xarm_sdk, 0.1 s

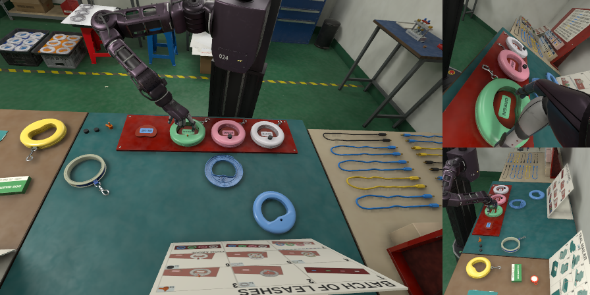R 328 -124 55, 1 2 -100, -1 100 2, 81, tips 12 -10 103, 20 89 104, 6 90 105, -8 34 55, -18 33 50. Base. Camera 864 138 648, -63 -11 -77, -28 95 10
arm.set_servo_cartesian([327.8, -123.9, 54.9, 179.1, 0.5, -179.2])
arm.set_gripper_position(850)
arm.move_thumb(12.3, -10.4, 103.3)
arm.move_index(20.2, 88.6, 104.5)
arm.move_middle(5.6, 90.0, 105.4)
arm.move_ring(-8.0, 34.2, 55.0)
arm.move_little(-18.2, 33.2, 49.7)
base.move(0.0, 0.0, 0.0)

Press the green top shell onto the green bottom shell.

arm.set_servo_cartesian([327.5, -107.6, 54.5, 177.9, -0.1, -179.2])
arm.move_thumb(12.4, -10.4, 103.3)
arm.move_index(20.3, 89.7, 104.4)
arm.move_middle(5.6, 89.9, 105.0)
arm.move_ring(-8.0, 34.2, 55.1)
arm.move_little(-18.1, 33.2, 49.7)
